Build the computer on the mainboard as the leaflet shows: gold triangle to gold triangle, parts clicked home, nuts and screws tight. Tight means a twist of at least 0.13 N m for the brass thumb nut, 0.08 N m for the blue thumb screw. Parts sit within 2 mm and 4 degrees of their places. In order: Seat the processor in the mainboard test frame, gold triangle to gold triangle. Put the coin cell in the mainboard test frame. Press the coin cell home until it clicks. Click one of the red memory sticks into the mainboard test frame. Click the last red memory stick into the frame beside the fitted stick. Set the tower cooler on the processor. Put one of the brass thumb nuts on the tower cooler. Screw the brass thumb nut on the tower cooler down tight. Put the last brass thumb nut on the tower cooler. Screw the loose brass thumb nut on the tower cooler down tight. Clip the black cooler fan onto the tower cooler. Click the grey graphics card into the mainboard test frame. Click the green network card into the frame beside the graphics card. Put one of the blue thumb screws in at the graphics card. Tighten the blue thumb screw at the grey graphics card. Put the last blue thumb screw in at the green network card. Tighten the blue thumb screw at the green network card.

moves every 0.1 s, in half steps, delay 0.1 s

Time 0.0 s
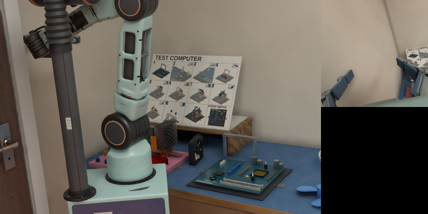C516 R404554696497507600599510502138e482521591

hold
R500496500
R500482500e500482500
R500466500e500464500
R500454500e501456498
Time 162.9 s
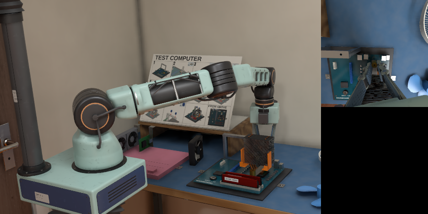C516 R579668677500600500590500456018e534580604

R502502501500590500500
R502502501500568500500e500502500
R502502501498546499510
R502502501500524500506
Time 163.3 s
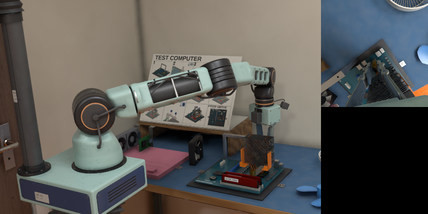C516 R579668677499600499550500413019e534579605

R500498500500508500500
R498490499
R498484499
R502488501497500501500
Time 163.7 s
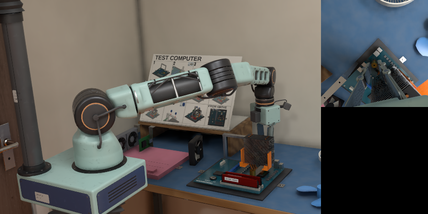C516 R579667677500600499544500410025e534578605

R503494504494500504500
hold
hold
hold
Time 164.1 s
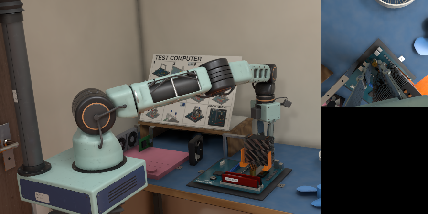C516 R580665677498600496544498410025e532579608

R500502500500500500475
hold
R500500500
hold
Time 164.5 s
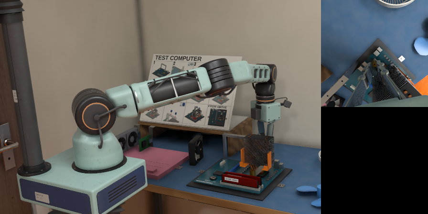C516 R580666677498600496544498410005e532579608

hold
hold
R500500500500490500500
R500500500500476500500
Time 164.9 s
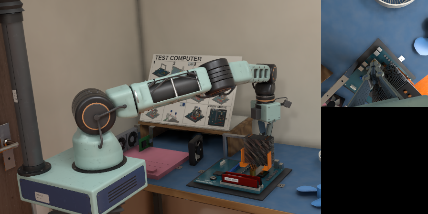C516 R580665677498600496545498411000e532579608

R500502500501450503500
R500502500503420504500
R500500500503402504500
R500498500503394504500
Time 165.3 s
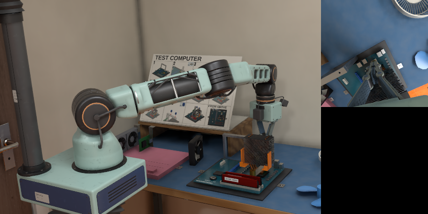C516 R580666677498600497580500440000e533581608

R500500500503394504500
R500500500503392504500
R500500500503394504500
R500500500503394504500
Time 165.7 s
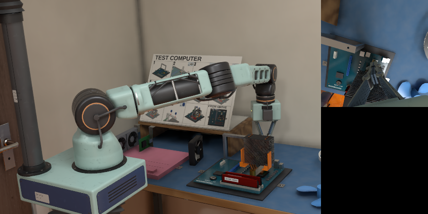C516 R580665677498600496599503517000e533582608

R500500500503394504500
R500500500503394504500
R501500498503394504500
R501500498503394504500
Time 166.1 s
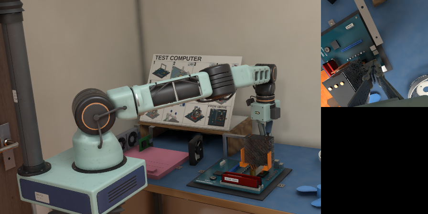C516 R580666677498600496556504583000e533583607

R500500500503394504500
R499500502503394504500
R500500500503394504500
R500500500503394504500
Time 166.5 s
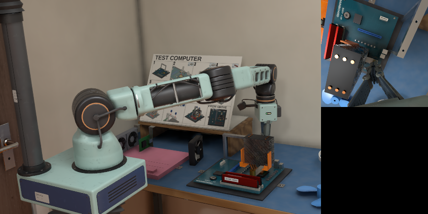C516 R580666677497600497479503598000e533584607

R500504500502410501500
R500510500502438501500e503514499
R500512500502464501500
hold
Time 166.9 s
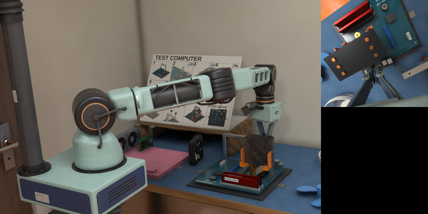C516 R580667677498600497429501570000e534586606

hold
R500504500497500501500
hold
hold
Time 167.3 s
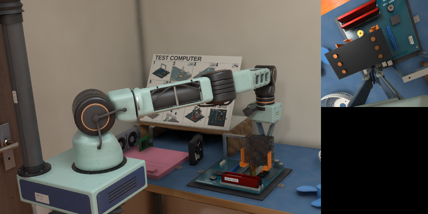C516 R580667677498600496426501567000e533586607

hold
R500506500500516500500
R500508500499538497500
R500508500499566497500
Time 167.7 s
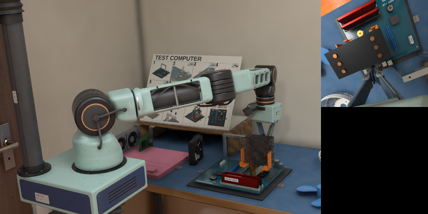C516 R580667677498600497432501573000e533586606

R500508500497592496500
R500508500496604498500
R500508500496606498500
R500508500497604496500
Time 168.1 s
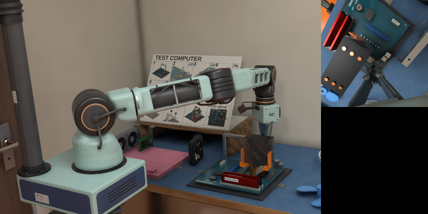C516 R580667677498600496492503600000e533585607

R499508502497606496500
R499508502497606496500
R499508502497606496500e500502500
R501508503499606497500
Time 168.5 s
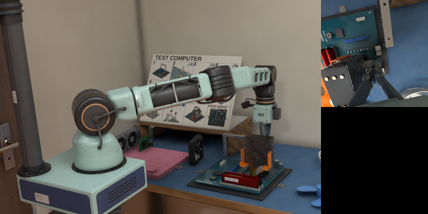C516 R579667677498600496565504576000e533584607

R501508503499606497500
R501508503497608496500
R501508503497606496500
R501508503497606496500
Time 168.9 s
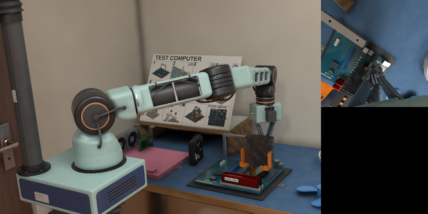C516 R579667677498600496600503508000e533582607

R501508503497606496500
R501508503497604496500
R502508501497606496500
R502508501497606496500
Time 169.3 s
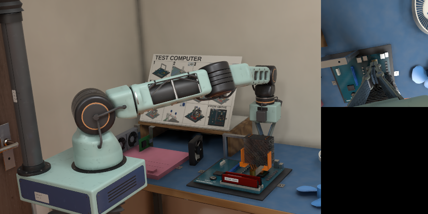C516 R579667677498600497577500436000e533580608

R502508501497608496500
R502508501497608496500e500500504
R502508501497606496500e500500504
R502508501497606496500e499496506
